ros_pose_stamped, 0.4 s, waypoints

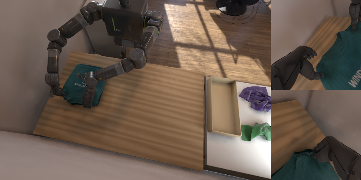R 592 -359 86, -11 30 -95, 33 -89 -32, 0, tips 16 40 125, 21 53 126, 1 51 126, -13 47 121, -28 49 109. L 596 -121 129, -8 0 -100, -95 32 8, 66, tips 15 -6 124, 21 -87 125, 4 -87 125, -12 -87 122, -27 -89 109. Base. Camera 840 287 1070, -39 -11 -92, -24 97 -1
right_pose: {position: {x: 0.5922, y: -0.3595, z: 0.0856}, orientation: {x: -0.972, y: -0.175, z: 0.026, w: 0.158}}
right_gripper: {position: 0.0000}
right_thumb: {thumb_x: 0.0156, thumb_y: 0.0400, thumb_z: 0.1250}
right_index: {index_x: 0.0213, index_y: 0.0531, index_z: 0.1265}
right_middle: {middle_x: 0.0012, middle_y: 0.0508, middle_z: 0.1261}
right_ring: {ring_x: -0.0127, ring_y: 0.0470, ring_z: 0.1214}
right_little: {little_x: -0.0278, little_y: 0.0490, little_z: 0.1093}
left_pose: {position: {x: 0.5960, y: -0.1211, z: 0.1291}, orientation: {x: 0.584, y: -0.810, z: -0.025, w: 0.033}}
left_gripper: {position: 0.0661}
left_thumb: {thumb_x: 0.0149, thumb_y: -0.0060, thumb_z: 0.1243}
left_index: {index_x: 0.0212, index_y: -0.0871, index_z: 0.1254}
left_middle: {middle_x: 0.0038, middle_y: -0.0870, middle_z: 0.1252}
left_ring: {ring_x: -0.0124, ring_y: -0.0874, ring_z: 0.1220}
left_little: {little_x: -0.0272, little_y: -0.0889, little_z: 0.1093}
base: {forward: 0.0000, left: 0.0000, turn_left: 0.000}

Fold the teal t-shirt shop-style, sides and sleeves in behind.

right_pose: {position: {x: 0.5915, y: -0.3597, z: 0.0856}, orientation: {x: -0.972, y: -0.175, z: 0.021, w: 0.153}}
right_thumb: {thumb_x: 0.0200, thumb_y: 0.0786, thumb_z: 0.1040}
right_index: {index_x: 0.0188, index_y: 0.0279, index_z: 0.1152}
right_middle: {middle_x: 0.0047, middle_y: 0.0394, middle_z: 0.1199}
right_ring: {ring_x: -0.0126, ring_y: 0.0471, ring_z: 0.1212}
right_little: {little_x: -0.0278, little_y: 0.0497, little_z: 0.1093}
left_pose: {position: {x: 0.6019, y: -0.1314, z: 0.1266}, orientation: {x: 0.635, y: -0.770, z: -0.046, w: 0.040}}
left_thumb: {thumb_x: 0.0149, thumb_y: -0.0061, thumb_z: 0.1243}
left_middle: {middle_x: 0.0039, middle_y: -0.0871, middle_z: 0.1251}
left_ring: {ring_x: -0.0124, ring_y: -0.0876, ring_z: 0.1220}
left_little: {little_x: -0.0273, little_y: -0.0896, little_z: 0.1094}
base: {forward: -0.0007, left: 0.0002, turn_left: 0.000}
